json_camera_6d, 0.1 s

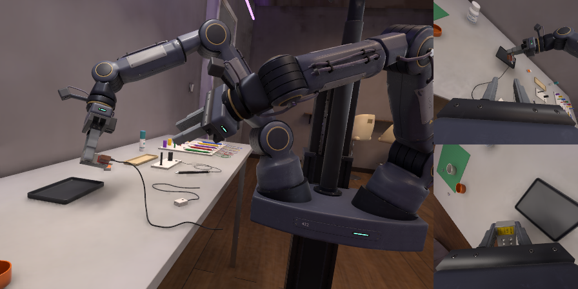R -313 30 689, -10 94 -33, -53 23 81, 39. L -72 -26 584, -83 37 41, 6 -68 73, 34. Camera 281, 9 -98 -16
{"right": {"position": [-0.313, 0.030, 0.689], "rotation": [-0.841, -0.257, -0.476, -0.532, 0.232, 0.815], "gripper": 0.039}, "left": {"position": [-0.072, -0.026, 0.584], "rotation": [-0.555, -0.628, -0.545, 0.056, -0.682, 0.729], "gripper": 0.034}}

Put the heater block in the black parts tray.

{"right": {"position": [-0.366, 0.052, 0.724], "rotation": [-0.947, -0.124, -0.295, -0.301, 0.030, 0.953], "gripper": 0.000}, "left": {"position": [-0.071, -0.025, 0.583], "rotation": [-0.558, -0.627, -0.544, 0.056, -0.683, 0.729], "gripper": 0.034}}
